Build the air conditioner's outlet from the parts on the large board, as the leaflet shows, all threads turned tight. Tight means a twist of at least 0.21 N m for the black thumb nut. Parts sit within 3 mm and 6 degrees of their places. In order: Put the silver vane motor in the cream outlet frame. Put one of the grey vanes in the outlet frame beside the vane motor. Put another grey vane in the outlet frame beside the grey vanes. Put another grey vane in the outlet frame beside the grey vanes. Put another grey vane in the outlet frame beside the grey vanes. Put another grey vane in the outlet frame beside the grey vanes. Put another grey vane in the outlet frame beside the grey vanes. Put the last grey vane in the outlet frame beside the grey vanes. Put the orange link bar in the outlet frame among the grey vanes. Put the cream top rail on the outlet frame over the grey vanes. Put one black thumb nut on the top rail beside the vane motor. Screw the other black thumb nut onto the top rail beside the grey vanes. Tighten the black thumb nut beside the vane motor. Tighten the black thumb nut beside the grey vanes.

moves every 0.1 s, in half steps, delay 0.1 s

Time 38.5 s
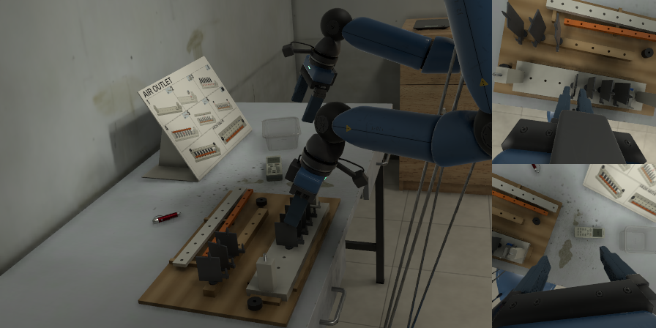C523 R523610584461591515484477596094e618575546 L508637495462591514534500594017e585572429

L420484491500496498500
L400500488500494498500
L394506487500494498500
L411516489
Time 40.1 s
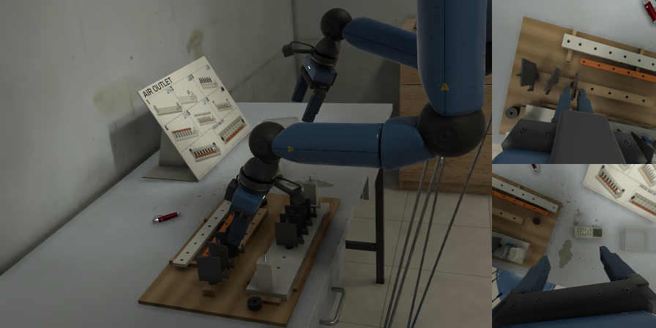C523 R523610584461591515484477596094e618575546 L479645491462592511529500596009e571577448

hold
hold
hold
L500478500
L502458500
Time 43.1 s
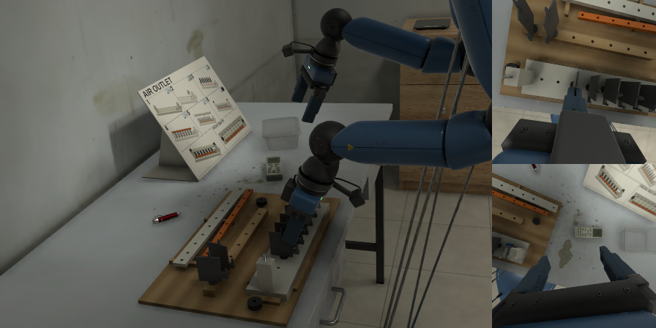C523 R523610584461591515484477596094e618575546 L506645486463592514534500594006e590571432

hold
L500496500
L500478500
L496458499
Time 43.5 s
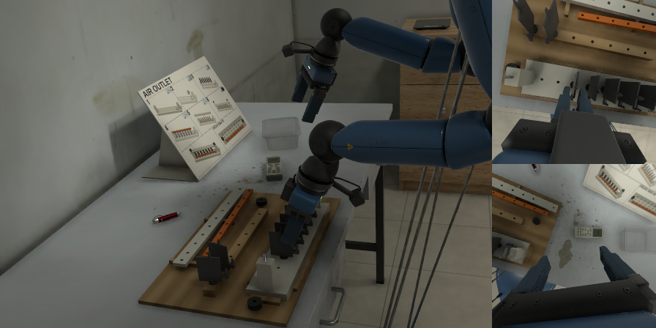C523 R523610584461591515484477596094e618575546 L506645486463592514534500594017e590571432

L476442496500504500500
L452438491498510500500
L424460486498516500500
L407488482500520500500
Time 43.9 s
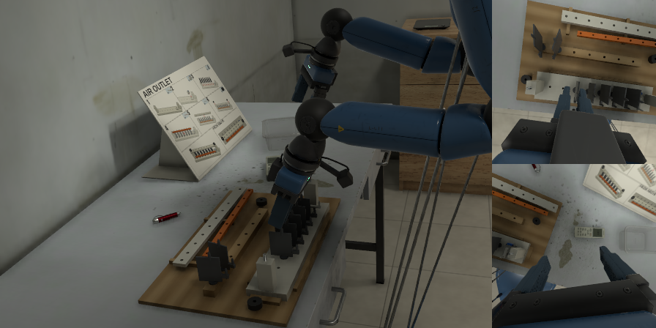C523 R523610584461591515484477596094e618575546 L499632485464592515539500592017e591572436

L400508479500520500500
L406520480500520500500
L433536486500516500500
L461548491498510500500
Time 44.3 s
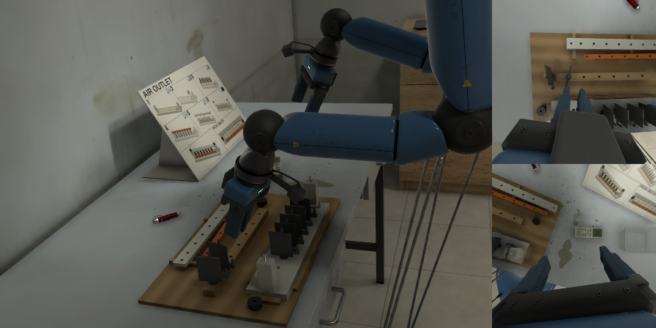C523 R523610584461591515484477596094e618575546 L480634481467592521552499586017e577576448

L483548496
L495538497
L502522500
hold
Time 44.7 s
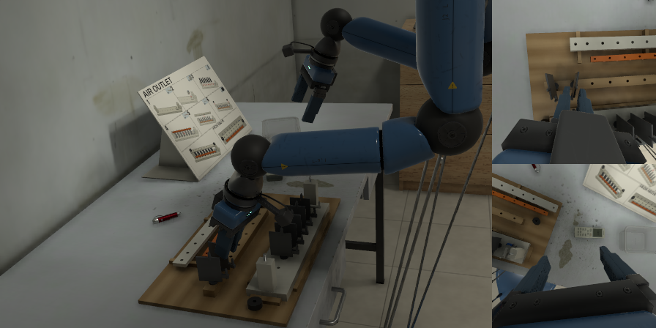C523 R523610584461591515484477596094e618575546 L475645480468592521555500583017e570577450

hold
L500500500500500500483
hold
hold
hold
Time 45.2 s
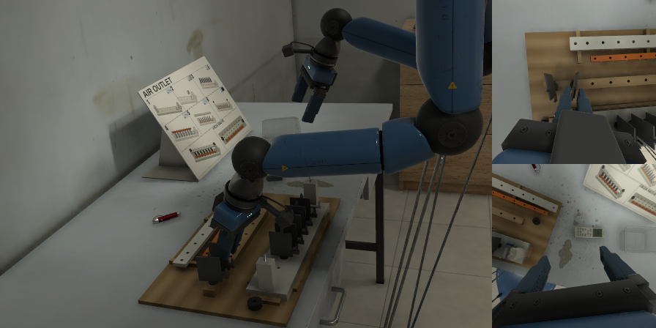C523 R523610584461591515484477596094e618575546 L475645480468592521555500583015e570577450

hold
hold
L500478500
L504458499
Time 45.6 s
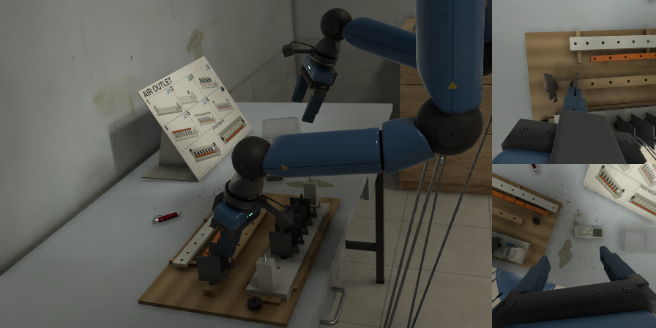C523 R523610584461591515484477596094e618575546 L475644480468592521555500583002e570577450

L518454498500496500500
L538462497500490500500
L567482496500484500500
L591502494500478500500
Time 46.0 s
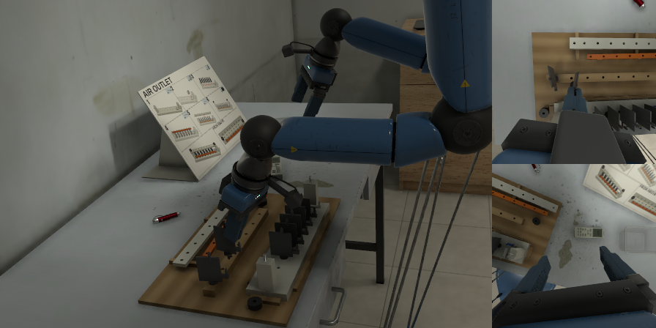C523 R523610584461591515484477596094e618575546 L481635479466592519551500586002e576576449

L599510492500476500500
L591514492502480500500
L561520495502486500500
L528524497500492500500
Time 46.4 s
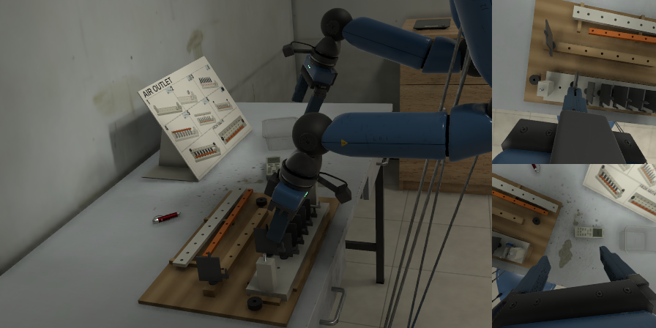C523 R523610584461591515484477596094e618575546 L501638478464592514536500593002e593571440

L510518500
hold
hold
hold
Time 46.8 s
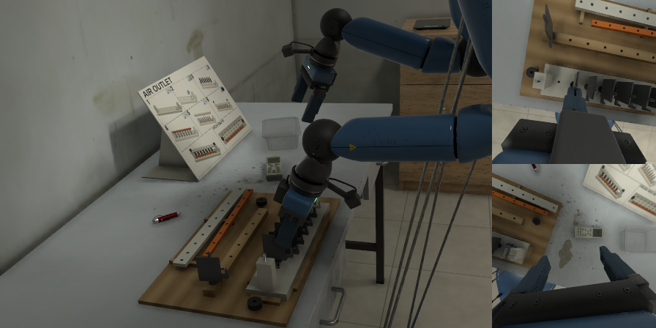C523 R523610584461591515484477596094e618575546 L503641477463592513534500594002e596570437

L500508500
L500516498
L498518499
L500516500
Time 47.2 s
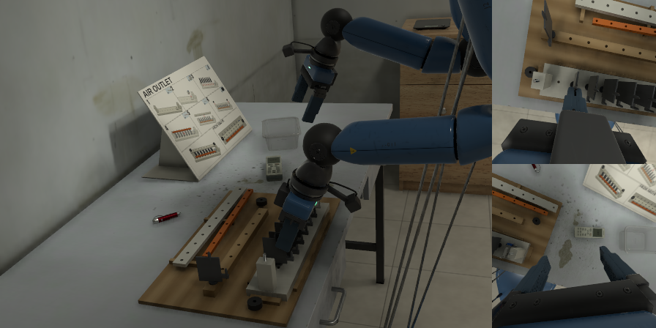C523 R523610584461591515484477596094e618575546 L503643477463592513534500594002e595570437

L500510500
hold
hold
L500500500500500500515
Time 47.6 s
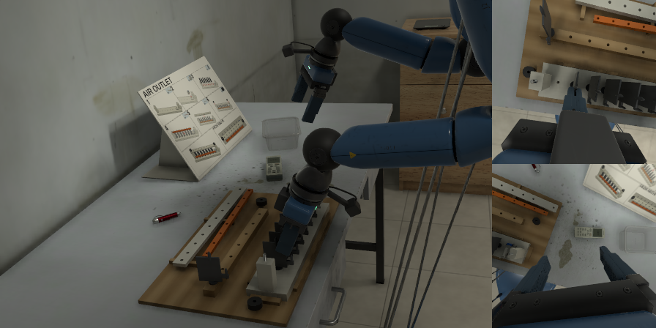C523 R523610584461591515484477596094e618575546 L503645477463592513534500594002e595571438

hold
hold
hold
L500496500
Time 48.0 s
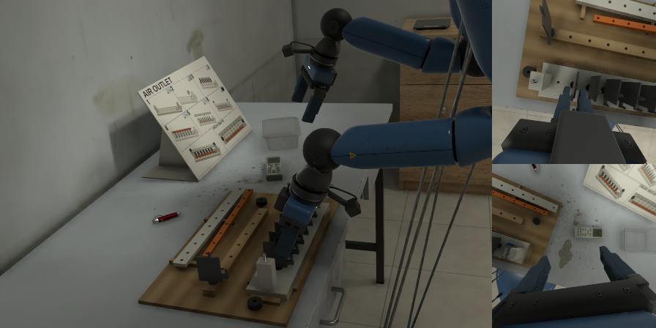C523 R523610584461591515484477596094e618575546 L503645477463592513534500594017e595571438

L500480500
L498460500
L484446496500498500500
L465444490500496500500
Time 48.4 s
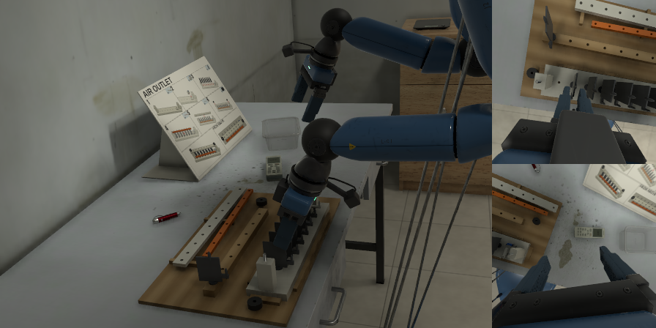C523 R523610584461591515484477596094e618575546 L503640477463592513534500594017e595570437

L435466485500492500500
L411492481500488500500
L400508477500486500500
L402516479500486500500
